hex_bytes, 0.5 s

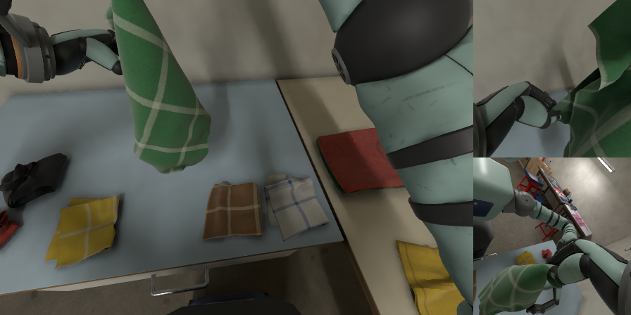R -107 43 220, 0 100 0, -85 0 -53, 0, tips 11 45 100, 19 43 105, 8 50 107. L -127 175 276, 79 61 3, 4 0 -100, 0, tips 14 -36 104, 18 -47 105, 4 -38 104. Base. Head -5 38. Camera 567, 2 82 58, 100 -3 0

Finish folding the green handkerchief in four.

7CA73C8947F4857B0AFFF80080080080080080080080080075F8356607726DB88FFE6800800800800800800800800800800800800800800
